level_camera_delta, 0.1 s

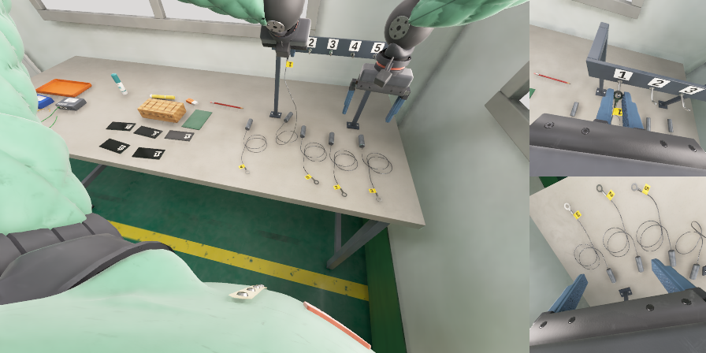R 296 330 485, 0 100 0, -94 0 34, 110. L 67 218 618, 18 65 74, 97 -1 -24, 16. Camera 521, 0 79 61, 100 0 0

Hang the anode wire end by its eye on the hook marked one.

R500500500500500500500 L501502505500500500484
